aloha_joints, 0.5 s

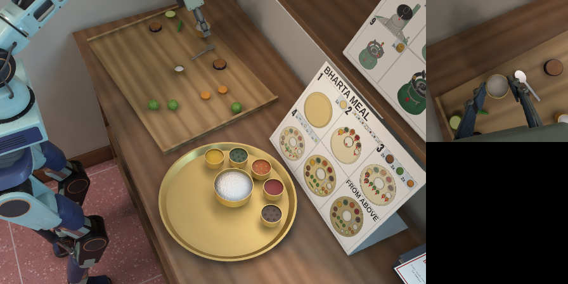R joints -23 64 0 58 -10 43 35, 709 257 62, 28 -1 -96, -9 -100 -2, 56. Torso joints 407. Base. Camera 181 -1020 1151, 25 56 -79, 91 -41 -1
[-0.404, 1.120, 0.007, 1.011, -0.180, 0.756, 0.612, 0.41, 0.407, 0.000, 0.000, 0.000]

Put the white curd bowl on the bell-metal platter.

[-0.266, 0.936, 0.040, 1.319, -0.208, 0.624, 0.528, 0.36, 0.407, 0.000, 0.000, 0.000]
